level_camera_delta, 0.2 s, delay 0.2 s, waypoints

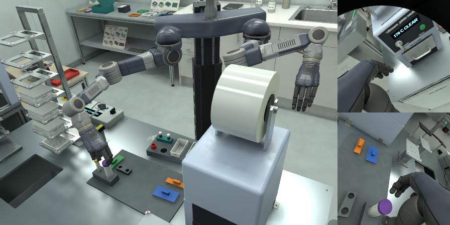R -324 751 798, 1 100 0, 67 -1 -74, 47, tips 15 16 125, 23 78 125, 7 78 126, -10 41 66, -21 39 60. L 451 593 891, 0 100 0, 48 0 88, 96, tips 15 12 123, 21 -106 124, 4 -106 125, -13 -107 122, -28 -104 102. Base. Camera 898, -5 57 82, 100 8 0

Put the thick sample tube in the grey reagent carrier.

R500506500500499500499t500500500i500500500m500500500r500500500l500500499 L500500500500498500500 B500499500
